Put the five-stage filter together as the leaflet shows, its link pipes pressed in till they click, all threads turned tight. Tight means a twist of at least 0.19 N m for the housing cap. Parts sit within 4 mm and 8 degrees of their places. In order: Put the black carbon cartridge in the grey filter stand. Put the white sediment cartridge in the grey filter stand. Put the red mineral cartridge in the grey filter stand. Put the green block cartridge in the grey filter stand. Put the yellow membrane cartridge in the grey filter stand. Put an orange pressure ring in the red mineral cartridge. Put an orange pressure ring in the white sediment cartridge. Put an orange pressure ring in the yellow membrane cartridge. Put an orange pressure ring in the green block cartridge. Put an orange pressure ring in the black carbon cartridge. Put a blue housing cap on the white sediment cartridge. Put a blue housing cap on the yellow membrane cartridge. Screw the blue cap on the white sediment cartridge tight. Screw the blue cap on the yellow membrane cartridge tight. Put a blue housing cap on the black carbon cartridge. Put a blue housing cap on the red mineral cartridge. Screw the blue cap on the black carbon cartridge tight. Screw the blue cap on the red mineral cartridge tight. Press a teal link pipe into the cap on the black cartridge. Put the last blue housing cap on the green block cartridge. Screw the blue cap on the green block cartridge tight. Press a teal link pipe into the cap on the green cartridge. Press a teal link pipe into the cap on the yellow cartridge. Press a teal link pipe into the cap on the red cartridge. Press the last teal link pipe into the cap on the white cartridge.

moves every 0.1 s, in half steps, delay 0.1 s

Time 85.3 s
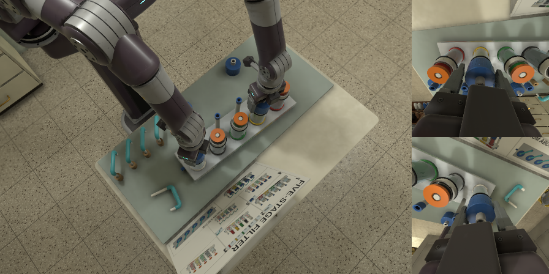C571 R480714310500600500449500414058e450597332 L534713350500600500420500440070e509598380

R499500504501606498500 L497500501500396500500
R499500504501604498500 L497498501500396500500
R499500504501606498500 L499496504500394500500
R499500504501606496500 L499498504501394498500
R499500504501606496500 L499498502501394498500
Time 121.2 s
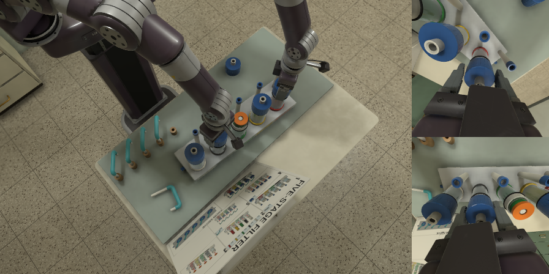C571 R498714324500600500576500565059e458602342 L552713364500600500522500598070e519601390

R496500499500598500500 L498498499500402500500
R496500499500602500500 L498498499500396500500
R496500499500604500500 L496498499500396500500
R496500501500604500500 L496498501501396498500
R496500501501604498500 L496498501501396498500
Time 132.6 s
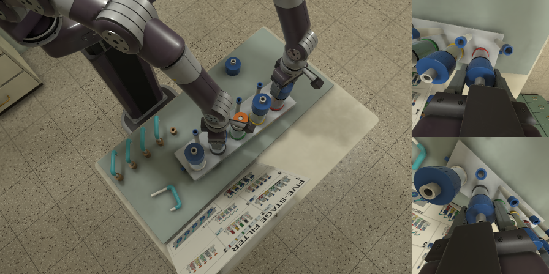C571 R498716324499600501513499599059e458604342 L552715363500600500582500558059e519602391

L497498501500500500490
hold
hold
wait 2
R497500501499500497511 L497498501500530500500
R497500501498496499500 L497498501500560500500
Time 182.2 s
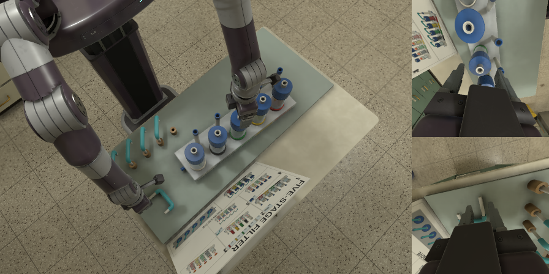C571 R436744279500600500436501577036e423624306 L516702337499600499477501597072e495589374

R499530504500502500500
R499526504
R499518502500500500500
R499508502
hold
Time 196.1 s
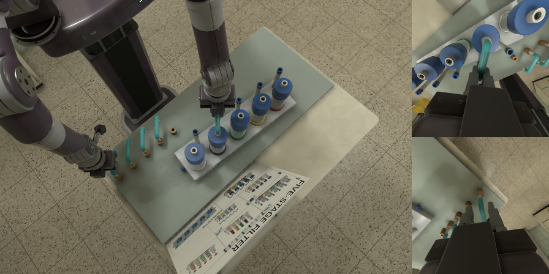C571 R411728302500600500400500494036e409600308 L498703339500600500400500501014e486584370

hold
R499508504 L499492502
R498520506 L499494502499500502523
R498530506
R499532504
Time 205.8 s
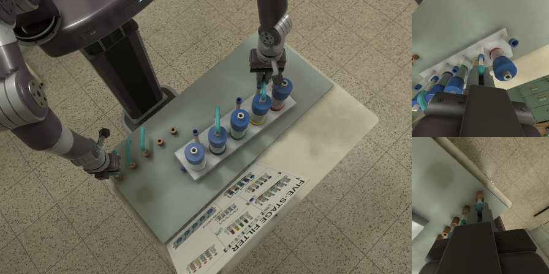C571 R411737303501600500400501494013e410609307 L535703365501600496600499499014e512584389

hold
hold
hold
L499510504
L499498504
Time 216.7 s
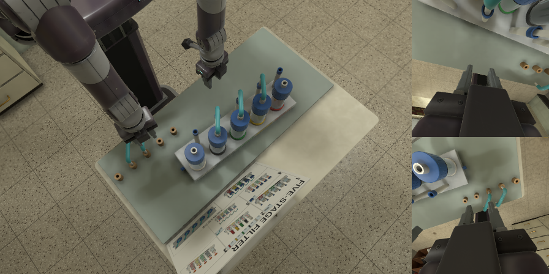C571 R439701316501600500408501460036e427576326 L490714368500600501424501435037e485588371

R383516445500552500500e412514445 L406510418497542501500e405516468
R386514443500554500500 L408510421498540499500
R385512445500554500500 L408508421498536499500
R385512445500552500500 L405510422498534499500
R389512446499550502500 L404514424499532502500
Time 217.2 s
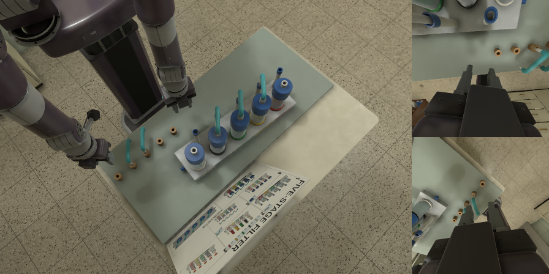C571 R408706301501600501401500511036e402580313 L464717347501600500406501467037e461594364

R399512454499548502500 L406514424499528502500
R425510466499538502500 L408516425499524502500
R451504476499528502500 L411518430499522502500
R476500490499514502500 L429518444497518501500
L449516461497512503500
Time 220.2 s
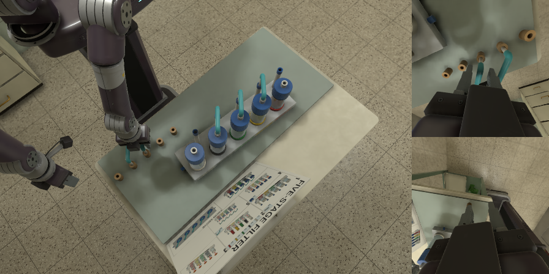C571 R387709291500600500411500546036e388583309 L433734323500600500400500493037e442619361

L501508503
L501502503500500500464
hold
hold
hold
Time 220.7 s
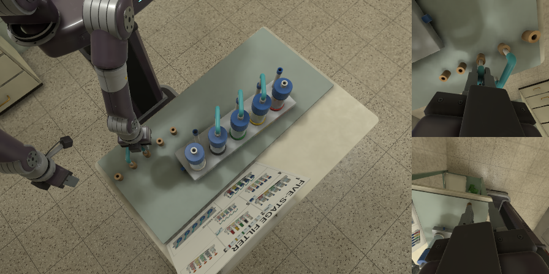C571 R387709292500600500411500546036e388583309 L434736323500600500400500493014e443621361

L501494504
L501480504
L499462504
L498448506
L500442506
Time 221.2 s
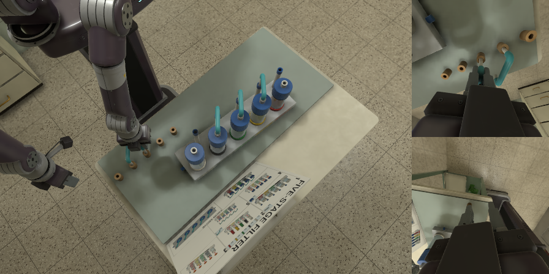C571 R387709291500600500411500546036e388583309 L433731323500600499400500493014e442613361

L504444508500496500500
L513450511500490500500
L538452520502476501500
L561452532502458501500
L581450542500442500500
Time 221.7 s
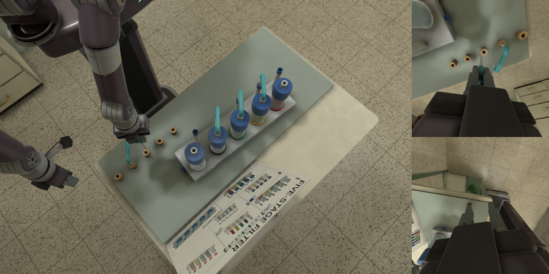C571 R387709291500600500411500546036e388583309 L439717326499600499402499480014e448597362

L596448549501432498500
L601448553501426498500
L603448553500424500500
L603450551500424500500
L605452552500422500500
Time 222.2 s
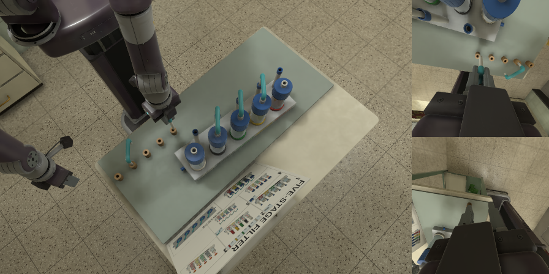C571 R387709292500600500411500546036e388583309 L465703339499600498435498424014e466580368

L605452554500422500500
L605452552500424500500
L605454554502424501500
L605456554502422501500
L605458552500418500500
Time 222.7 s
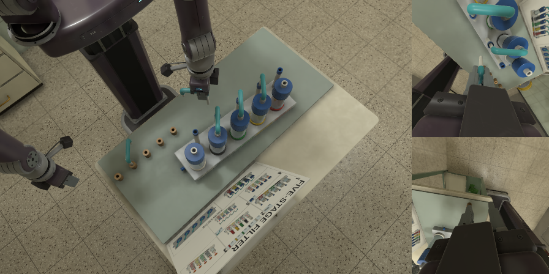C571 R387709292500600500411500546036e388583309 L494690352499600497501497400014e486568381

L607460553500416500500
L609464555500416500500
L609468555500414500500
L610474556499414502500
L610482556499416502500
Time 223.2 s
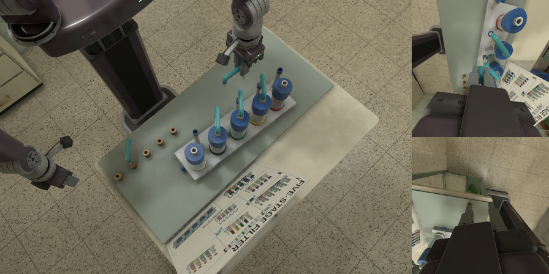C571 R387709292500600500411500546036e388583309 L523681366500600496572497431014e501563395

L605498552499422502500
L596512547500430500500
L578530539500444500500
L559544531500456500500
L540558521500470500500
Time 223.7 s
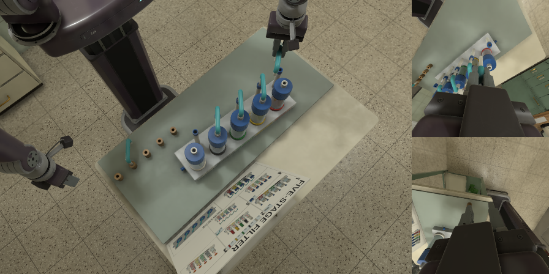C571 R388709292500600500411500546036e388583309 L548684377500600495599499487014e515571402

L524562512501484498500
L510552507499492497500
L503538503
L499518502
hold
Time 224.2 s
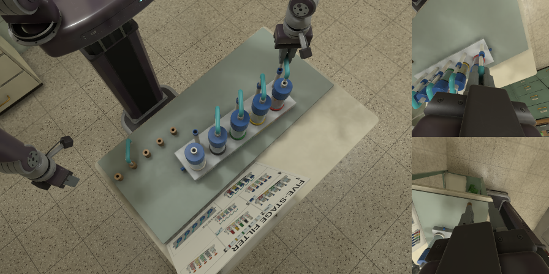C571 R388709292500600500411500546036e388583309 L552697379501600495600499499014e520581401

hold
L499500502
hold
hold
hold
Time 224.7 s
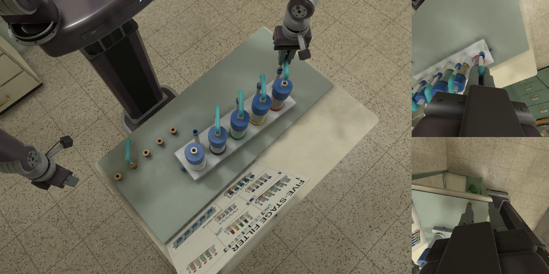C571 R388709292500600500411500546036e388583309 L552698379501600495600499499014e520581401

hold
R512502510500496500500 L502500501503500499500
R528508519500490500500 L504502501
R550518535500480500500 L504510501
R569526547500472500500 L501518503
R583530555500466500500 L501520503
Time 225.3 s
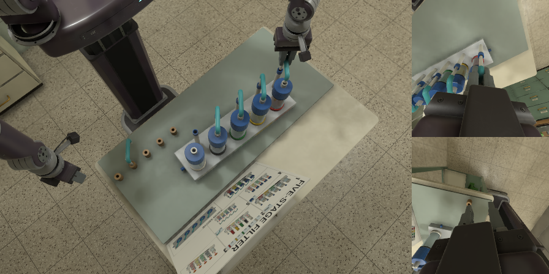C571 R396712297500600501407500536036e397586309 L553699379502600496600498499014e521584401

R588532559500462500500 L499518504
R586536559498460499500 L499516502
R579536554498462499500 L499516502
R560534542501470498500 L499516502
R542532528501478498500 L499522502
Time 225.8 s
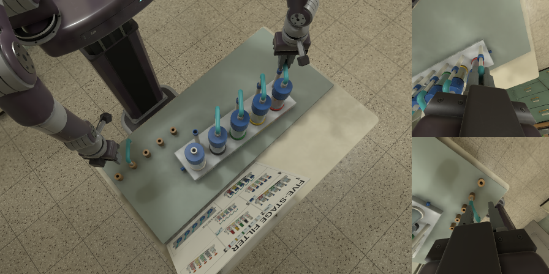C571 R418721311499600500400499502036e418595314 L553703379501600496600499499014e522587400

R523530514
R509526505
R504514501
hold
hold
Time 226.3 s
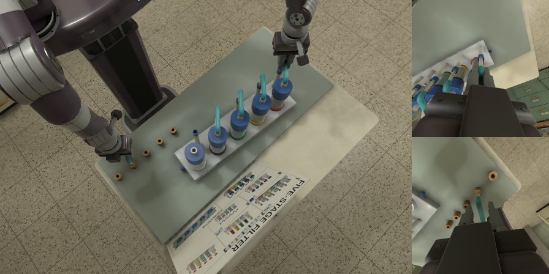C571 R421728314500600500400500495036e421601315 L553703379502600495600498499014e522587400

hold
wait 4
R504500499
R507500498
hold
R505498497
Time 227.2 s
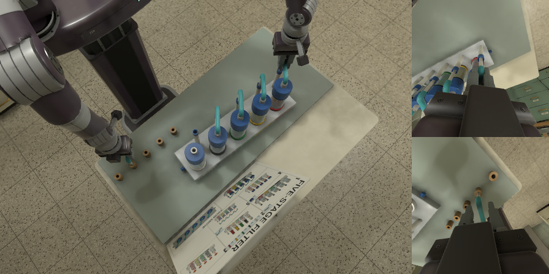C571 R422728314500600500400500495036e422601315 L553703379502600495600498499014e522587400

hold
hold
R502500501
hold
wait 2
R506508502500498500500 L499510502
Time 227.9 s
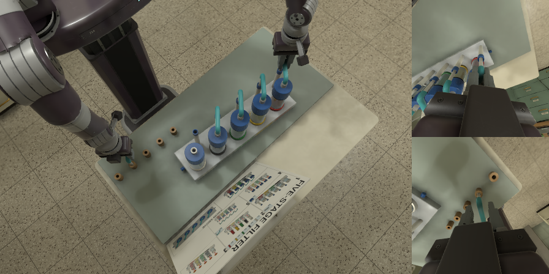C571 R422728313500600500400500495036e421601315 L553703379502600495600498499014e522587400

R505520504500496500500 L499500502
R503528503 L499496502
R501532503 L499494502
R499528504
R497520503
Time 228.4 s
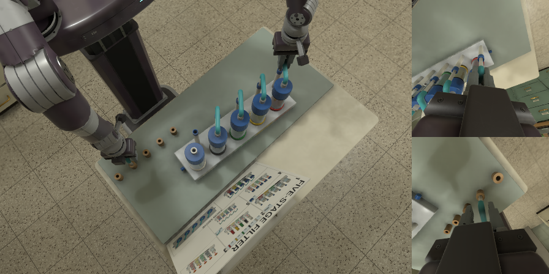C571 R423735314500600501400500494036e422608314 L553703379501600495600499499014e522586400

hold
R497502501500500500464
hold
hold
hold
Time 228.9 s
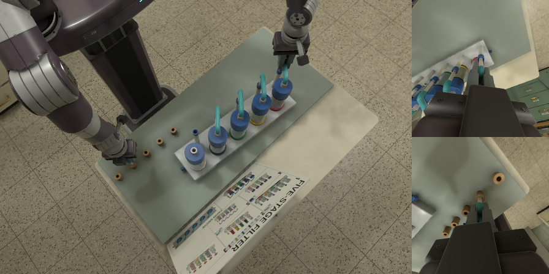C571 R423737314500600501400500494013e422609314 L553703379501600495600499499014e522586400

hold
hold
R499496502
R499482504
R499464504
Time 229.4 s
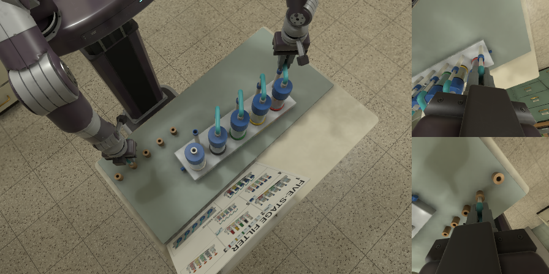C571 R423735314500600500400500494013e423608314 L553703379501600495600499499014e522586400

R498450506
R498442506
R500446506500498500500
R509454505500492500500
R535456509500480500500
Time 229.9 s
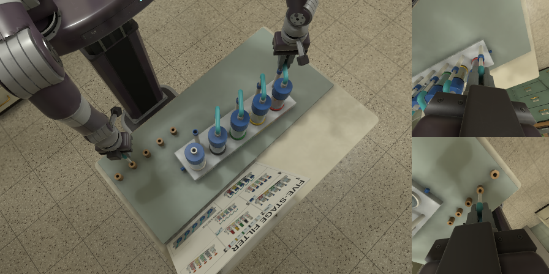C571 R424722315500600500400500491013e422594317 L553703379501600495600499499014e522586400

R560452515500466500500
R584446520500456500500
R599444525502450501500
R605444525500444500500
R604448524500440500500
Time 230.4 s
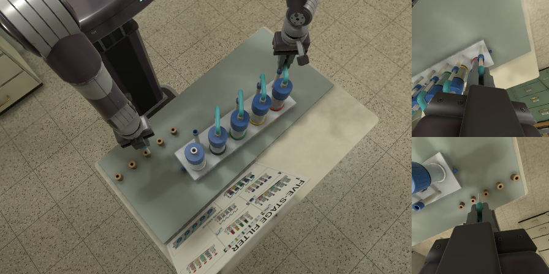C571 R447707319500600499413499452013e435582330 L553703379501600495600499499014e522586400

R586458521500428500500e543474537 Le499500502
R564468516500416500500
R546478512500408500500
R535484509498404499500
R529486507497404501500
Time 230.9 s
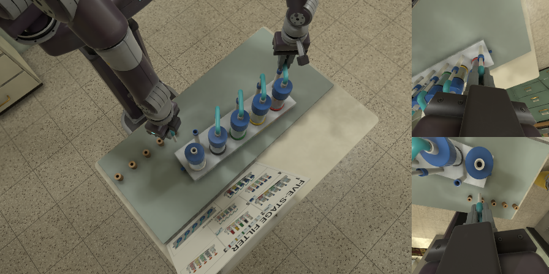C571 R464699323500600499474499404013e443577338 L553703379501600495600499499014e522586400

R529486507497404501500
R529486507497404501500
R529486507497404501500
R529486507497404501500
R529488507497406503500
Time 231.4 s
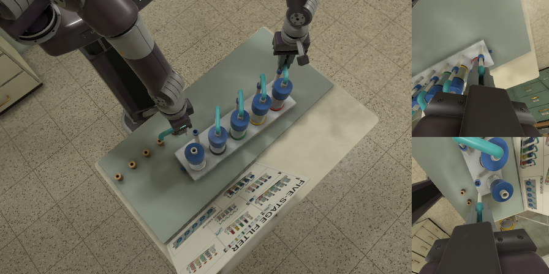C571 R473696325500600497560498420013e446575342 L553703379501600495600499499014e522586400

R529490507497404503500
R529492509497404503500
R527498506497414501500
R521504507497428501500
R511514504498456499500
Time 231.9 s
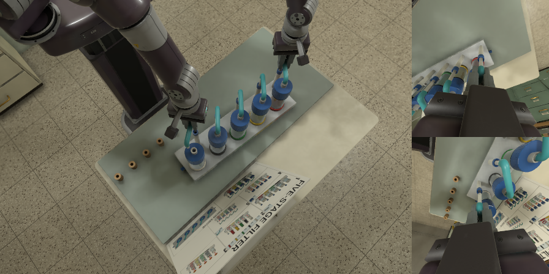C571 R481696326500600495600499490013e449577344 L553703379501600495600499499014e522586400

R502520501500482500500
R497516501
hold
hold
hold
hold
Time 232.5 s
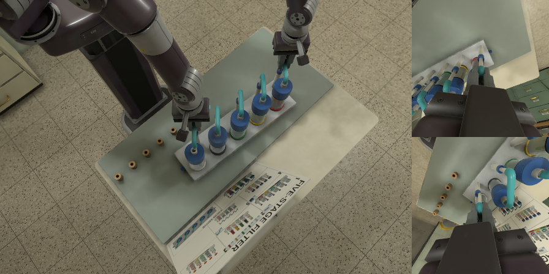C571 R481699327501600496600499498013e451580344 L553703379501600495600499499014e522586400

hold
hold
hold
hold
R494498500
R491496501
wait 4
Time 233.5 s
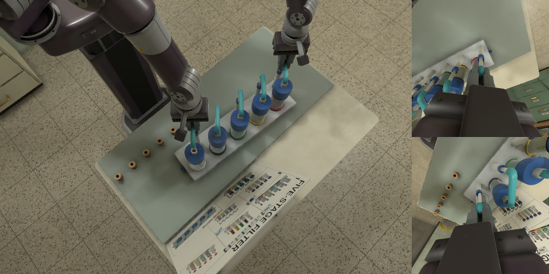C571 R480698327501600496600499498013e450579344 L553703379501600495600499499014e522586400

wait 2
R497500497 L499496502
R495504494 L497498501501500498523
R495510494
R496514499
R498516499
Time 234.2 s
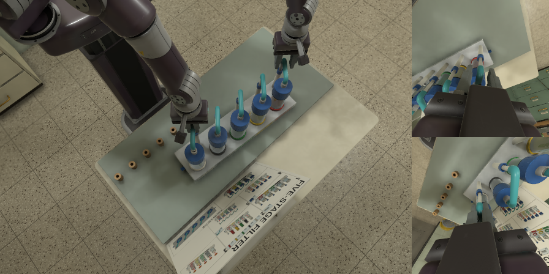C571 R480701326500600496600499498013e451581343 L553703379502600495600498499037e521586400

R497516501 L496496501
R497516501 L496482501
R498516499 L496466501500502500500
R498514499 L495452503502510501500
R496516501 L495450503502522501500
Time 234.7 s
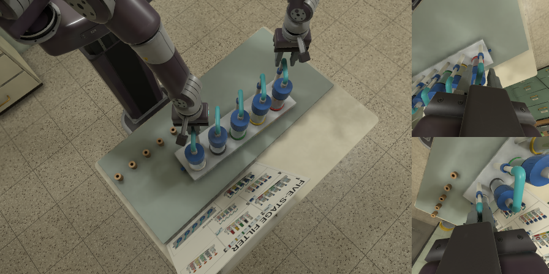C571 R480704326500600496600500498013e452584342 L553697379502600496600498495037e520581401

R497516501 L491460503502548501500
R497516501 L488472505503574499500
L486482506504586499500
R496516501498500499500 L485490508504588499500
L485494508504590501500
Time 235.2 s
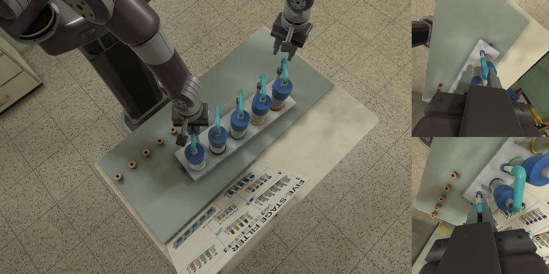C571 R480704326500600496600499498013e452585342 L550690381501600498576498435037e517575402

L485494508504590501500
L488494505504576501500
L491494503502558501500
L493496502500532500500
L497498501500510500500
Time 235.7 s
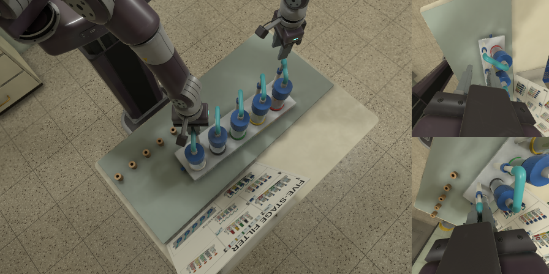C571 R480704326500600496600499498013e452585342 L547689383500600500524499403037e515573402

hold
hold
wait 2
L497498497
hold
hold
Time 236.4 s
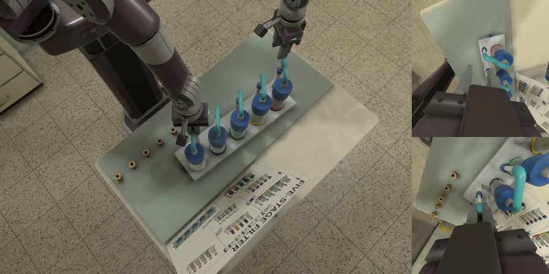C571 R480704326500600496600499498013e452585342 L547689382500600500524500403037e515573402

L499500497
hold
hold
R496506501
R496498501
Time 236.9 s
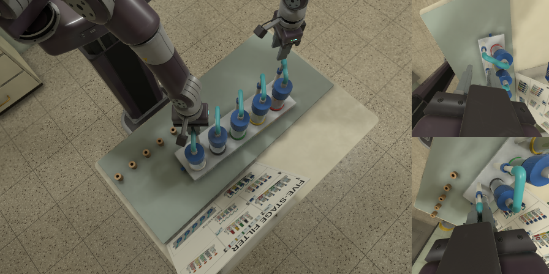C571 R480704326500600496600499498013e452584342 L547689382500600500524500403037e515573402

R497496501
R497494501
L495496503
hold
hold
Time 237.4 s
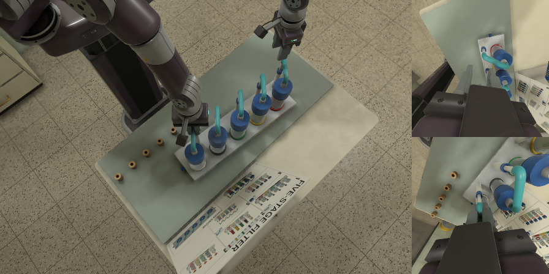C571 R480704326500600496600500498013e452584342 L547689382500600500524500403037e515573402

hold
R497496501
R497498501498500499523
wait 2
R496500499500500500500
R496498499
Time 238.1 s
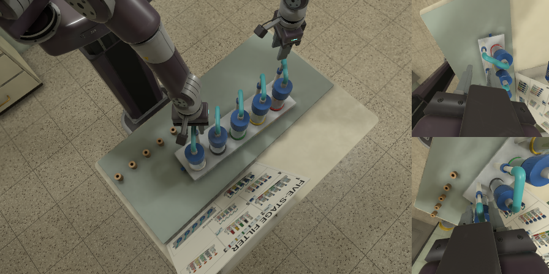C571 R480704326500600495600499499036e452584342 L547689382500600500524500403037e515573402

R496484499
R497470501500502500500
R497460501500508500500
R495458503500518500500
R497468501503542499500
